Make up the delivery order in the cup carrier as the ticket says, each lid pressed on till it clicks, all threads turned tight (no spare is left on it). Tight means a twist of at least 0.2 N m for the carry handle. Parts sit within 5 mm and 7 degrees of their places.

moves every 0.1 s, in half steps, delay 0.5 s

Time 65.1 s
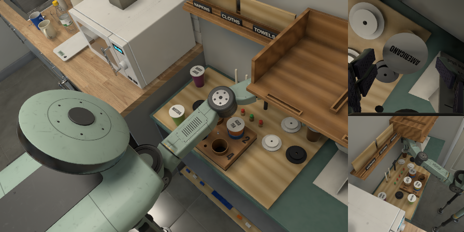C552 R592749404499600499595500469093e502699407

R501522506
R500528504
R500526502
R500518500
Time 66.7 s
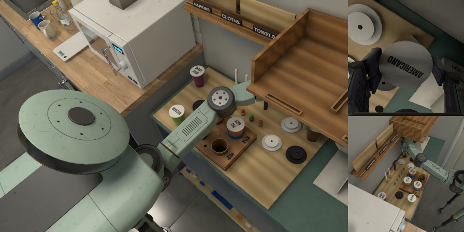C552 R592755406500600500595500469073e502701408

R500496500
R498488500502500498500
R481478494505500493500
R460472488509498489500
R437474481512498483500
R421484477514500480500
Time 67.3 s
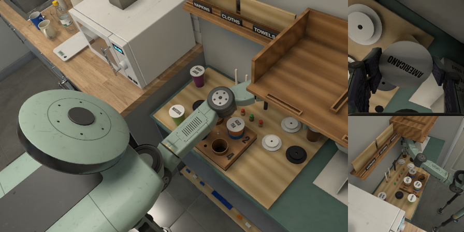C552 R592755406500600500595500469072e502701408

R407488474516502478500e395470568
R398488473518502478500e397496566
R394484474516502478500e400504558
R392484474512504483500e406500545
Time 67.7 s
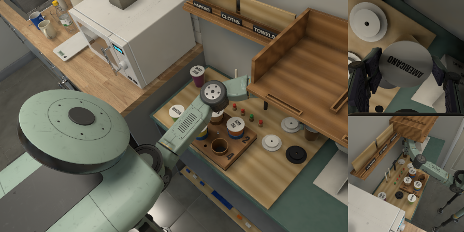C552 R587751404506600505595496469072e496698414

R393484478509504489500e416514540
R391482480e421514533
R392482486500502502500
R392480488497504508500
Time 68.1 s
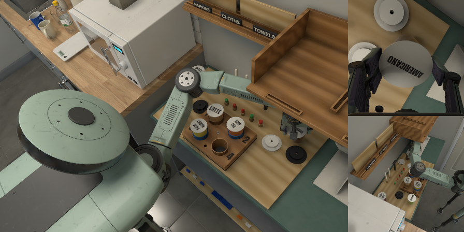C552 R567749399523596517593483467072e475691428

R390474492493504513500
R391466496488502517500
R394460502484502522500
R396458508483504526500e426496500
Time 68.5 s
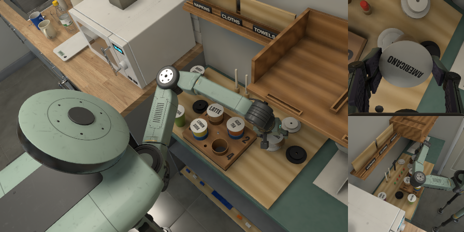C552 R545746395531593521591478464072e457693437

R397460514483504526500e423496497
R397464518485504526500e425504496
R411478518486502522500e439512497
R433496516490502515500
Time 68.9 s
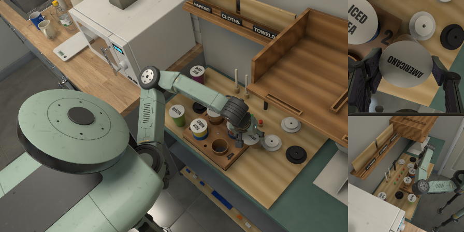C552 R522740393523596515592484463072e440692440

R461508510495502509500
R484514504498502504500
R496512500
hold
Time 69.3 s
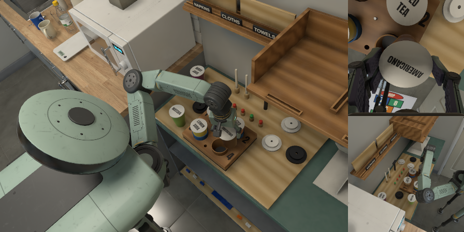C552 R501733396506600504592496461072e424693440

hold
R502500500
R502512500
R500528500
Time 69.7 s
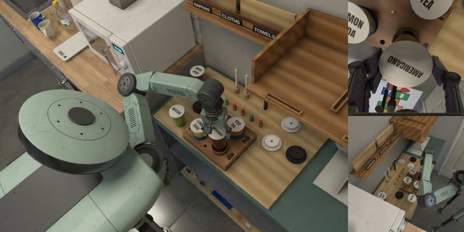C552 R494735398500600500592500461072e417696440

R500546500
R500556500
R500558500
R500550500
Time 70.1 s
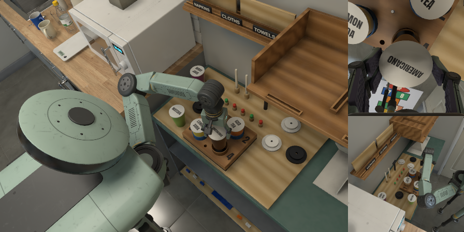C552 R494736398500600500592500461072e417697440

R498532500
R498520500500500500520
hold
R500502500
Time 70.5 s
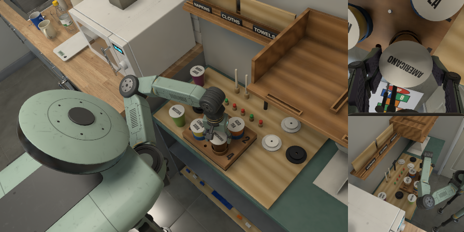C552 R494746398500600500592500461072e416701441

hold
hold
hold
hold
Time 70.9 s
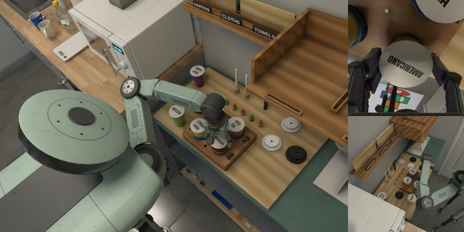C552 R494753398500600500592500461076e416705442

hold
R500478500
R500456502500500500478
R496444517500498500500e485462488
R490448535e463448478
R481462567500494500500e445468478
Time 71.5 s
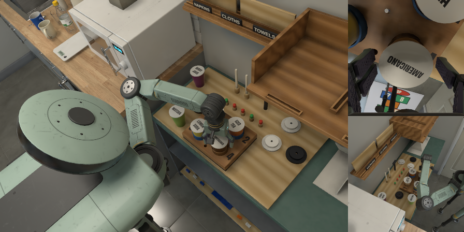C552 R494753398500600500592500461093e416705442

R474480589500492500500e439496481
R470494606500492500500e435494475
R468500612500492500500e441492474
R468502612500492500500e456504483
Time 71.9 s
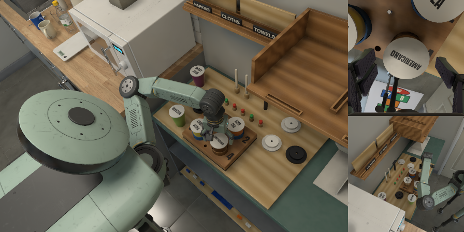C552 R494746399500600500592500461089e415701441

R469506614500490500500
R470508610502492502500e474498487
R470508612502492502500e480482484
R470506610502492500500e487488489
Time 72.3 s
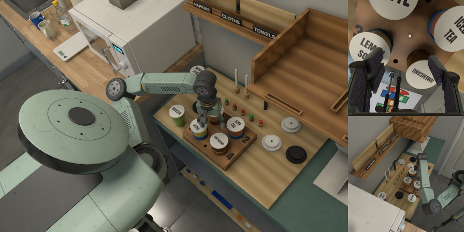C552 R489740417500600500594500465071e402697436

R470510608502492500500
R476516587502492500500
R485520562
R494522533
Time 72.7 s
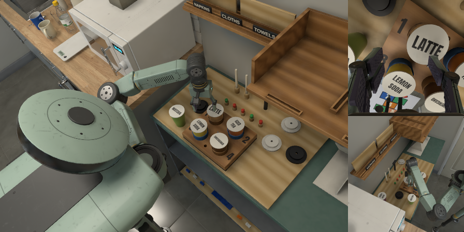C552 R483741440500600499596499471071e394698433

R499520512
hold
R500504500
hold
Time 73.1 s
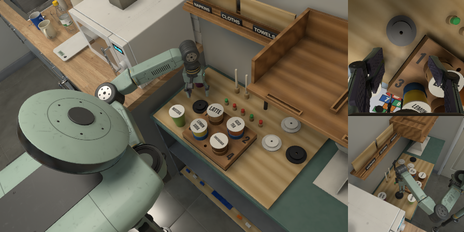C552 R477743461500600499597499476071e393698433

hold
R500514498
R500530498
R500544500500498500500
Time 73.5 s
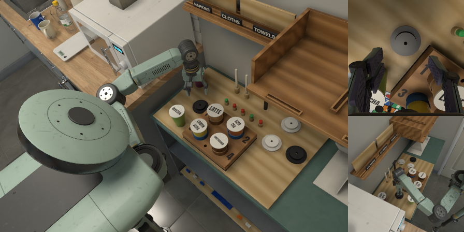C552 R476747466500600499597500477071e393700433

R500552500
R500556500
R500558500
R500556498
